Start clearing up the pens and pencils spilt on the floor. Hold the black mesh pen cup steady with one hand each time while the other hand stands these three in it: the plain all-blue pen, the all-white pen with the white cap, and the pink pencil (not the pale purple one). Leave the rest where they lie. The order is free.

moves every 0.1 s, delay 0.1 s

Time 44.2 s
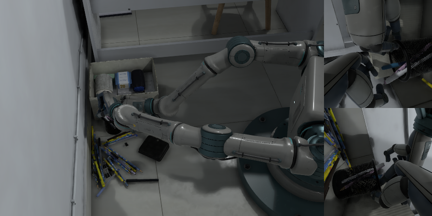C551 R460777470443566549418453468000t514539622i517558621m506535581r492530573l482532566e571699475 L439760460419557516486508401006t518470604i518434606m506464587r492468578l482467569e541706385

Rt501491499i499507501m500500501r500500501 L509476481
Rm500501503r500500502l501501502 L514479472
Rt500495500m500501504r500500502l501501502 L518483465
Rm500501504r500501503l500501502 L520486463
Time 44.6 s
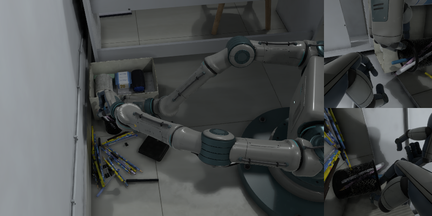C551 R460777470443566549418453468004t515531622i516564622m506536584r492531575l482532567e571699475 L445750449419557516486508401006t518470604i518434606m506464587r492468578l482467569e541693367

R501496499 L521486462
R503489499l500500502 L520487463
R506481499r500500501l501500502 L517488467
R509475499 L514491473
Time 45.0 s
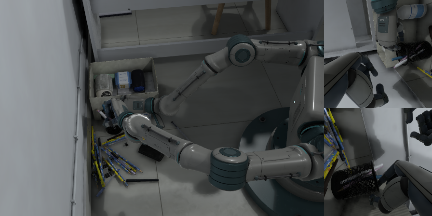C551 R461772469443566549418453467005t515530622i516565622m506536586r492531578l482532570e571694475 L453744433419557517486509401006t518470604i518434606m506464587r492468578l482467569e546686348

R515472499 L509495482
R523473501
R531475502 L501500499
R535477502e516461507 L500500500
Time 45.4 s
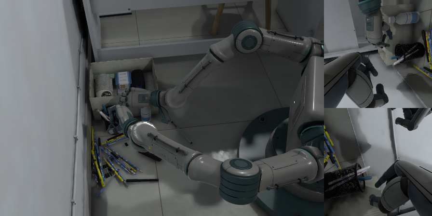C551 R469761469443566549418453467005t515530622i516565622m506536586r492531578l482532570e576677476 L456743428419557517486509401006t518470604i518434606m506464587r492468578l482467569e548684343

R534480503e516467507
R528485503
R518491502
R508496501
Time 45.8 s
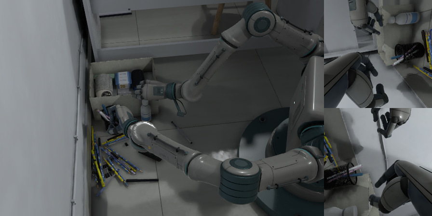C551 R483753470443566549418453467005t515530622i516565622m506536586r492531578l482532570e582666478 L456743428420557517486508401006t518470604i518434606m506464587r492468578l482467569e548684343

hold
hold
hold
hold
